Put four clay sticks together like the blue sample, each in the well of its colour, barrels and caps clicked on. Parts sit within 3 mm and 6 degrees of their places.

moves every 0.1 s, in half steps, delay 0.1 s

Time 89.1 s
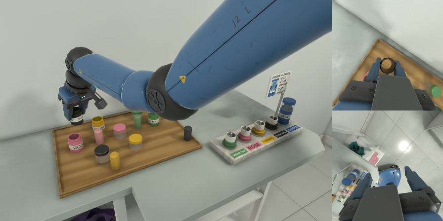C531 R668571422500600500597500476094e663538346 L430594403463588531564500576040e511545329

L609492508500518500500
L613496509500520500500
L616498508500520500500
L616496508499520497500
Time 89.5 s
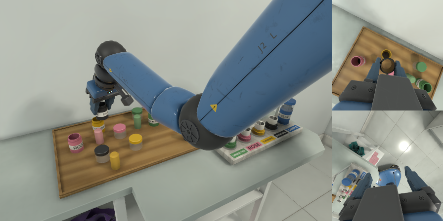C531 R668571422500600500597500476094e663538346 L454592405468587536575500566040e525554322

L614496507499520497500
L615498510500520500500
L615498510500520500500
L613496509501520498500
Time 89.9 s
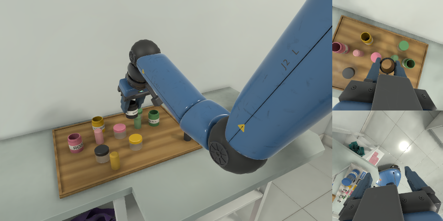C531 R668571422500600500597500476094e663538346 L479591406473588540584501555040e536559315

L614496507501520498500
L614496507500518500500
L614496507500518500500
L614496507499520497500
